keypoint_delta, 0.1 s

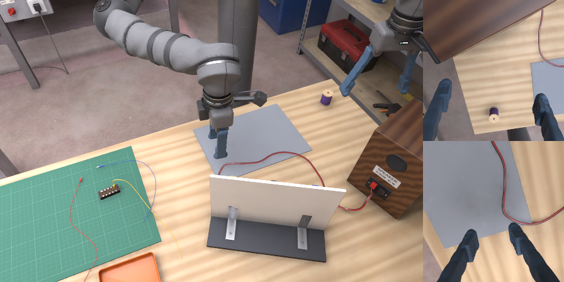R 6 637 519, 0 100 5, 21 5 -98, 48. L 376 517 584, 0 100 0, -100 0 -4, 124. Camera 710, -1 77 64, 100 2 0

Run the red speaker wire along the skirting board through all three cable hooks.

R502509486488500490511500510
